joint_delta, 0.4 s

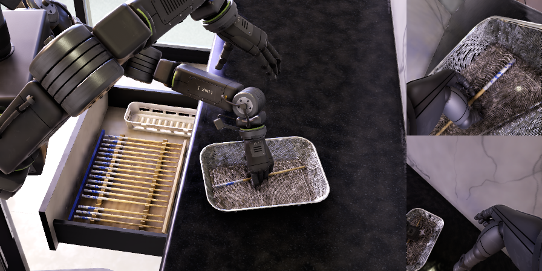R joints 148 16 -121 96 -73 71 -102, 508 -34 660, -1 0 -100, 98 -17 -1, 81, tips 13 -10 103, 18 89 104, 3 90 105, -11 90 102, -24 88 86. L joints 44 21 -49 65 -109 65 123, 566 88 198, 3 5 -100, -19 98 5, 3, tips 15 -28 91, 15 -51 91, 6 -36 61, -9 -34 54, -18 -33 49. Torso joints 786. Base. Camera 371 -892 1362, 5 70 -71, 100 -6 1

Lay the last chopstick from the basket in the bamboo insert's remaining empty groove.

R499500500499500500500500 L494496511489515493499497t500495500i500504501m500499502r500500501l500500501 B500500500
